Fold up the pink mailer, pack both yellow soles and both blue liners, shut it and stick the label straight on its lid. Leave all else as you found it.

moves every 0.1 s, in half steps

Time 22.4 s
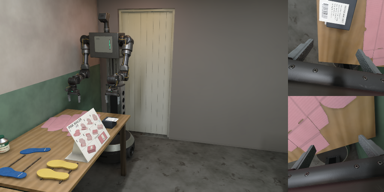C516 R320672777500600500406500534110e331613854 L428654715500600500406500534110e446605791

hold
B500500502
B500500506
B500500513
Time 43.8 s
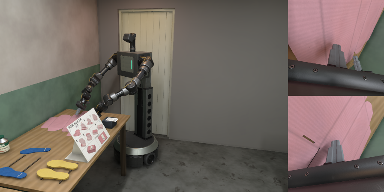C516 R333695743467571438467430437000e357633851 L371695711431571517431429516000e470620722

R501536502 L499536503
R500530500 L501532502
R504522514 L506522517
R515514538 L516512540502498499500
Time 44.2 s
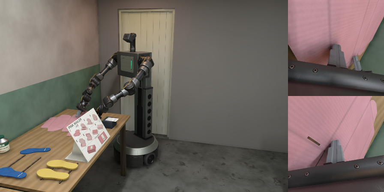C516 R333701744466570437467429438000e359634850 L371701711431570516432429516000e468622725

R521514560502498499500 L526512564e561528485
R524514568 L528514574501498497500e564528488
R521514567503496498500 L527514575
R519514566 L525514577
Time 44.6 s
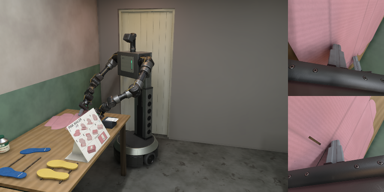C516 R337700754467570436468428438000e356638863 L375701721430570515432429515000e480626723

R517514565503496498500 L523512578503498498500
R516514566503496498500 L523514578
R513514565503494498500 L522512579502498496500
R510516565 L519514578502498496500
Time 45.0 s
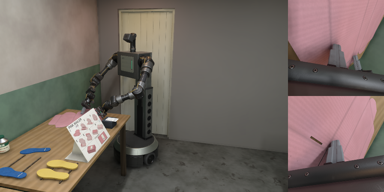C516 R340701767469570436470428437000e353638876 L379701736430570513431428514000e487631724

R506514562504494500500 L516512577e516522514
R505514561504494500500 L516512577501498497500e512522516
R502514558503492498500 L513512580501496497500e508524521
R499514558502492499500 L511512581502494496500e507528526
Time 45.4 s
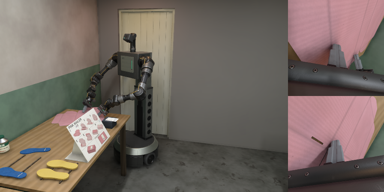C516 R341701776470570435472428436000e351637887 L381700747430570512431429512000e490635727

R492514555503490498500 L507512581503494498500e502528529
R490514551503490498500 L504512581502494496500
R481514545503488498500 L499512581501494497500
R478514540503486498500 L497512580501492497500
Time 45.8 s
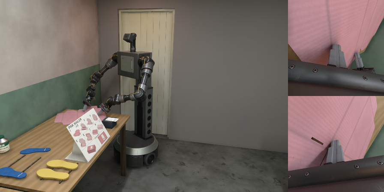C516 R339701787475570433477428434000e349634895 L383700763429570508430429508000e490640732

R469514529503482498500 L490512577502488499500
R460514516503478498500 L484512576502484496500e476534551
R455512493503474498500 L479512568502482496500e469530553
R453512471504472500500 L475512558501480497500e465526553
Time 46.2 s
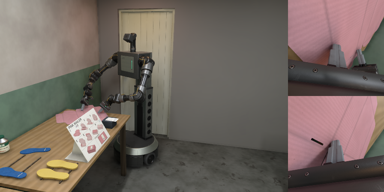C516 R332701790486570430486428432000e345629897 L380700776429570501430429500000e486646741

R459514450503470501500 L476512541501478497500
R470514438503472501500 L478512526501478497500
R480514427503474501500 L481512512501480497500
R489514424504476500500 L486512504501482497500
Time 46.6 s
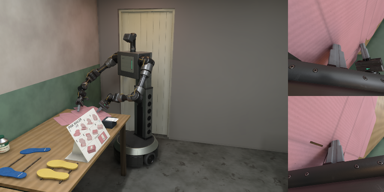C516 R326701780498570429499429430000e342626884 L376700782429570490431429490000e481650749

R496514438502482499500 L490512499501486497500
R498514468502490499500
R501512490
hold
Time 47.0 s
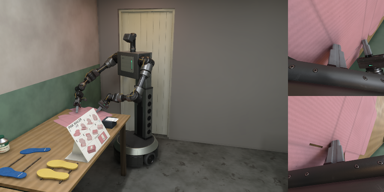C516 R325701772505570429505429430000e342625874 L375701781430570485431429486000e479650751

hold
R508488502500500500524 L508482495503504501528
R521466510497502499500 L520456487503508505500e531492466
R550464530488504500500e494502580 L544442469507514515500e568482435
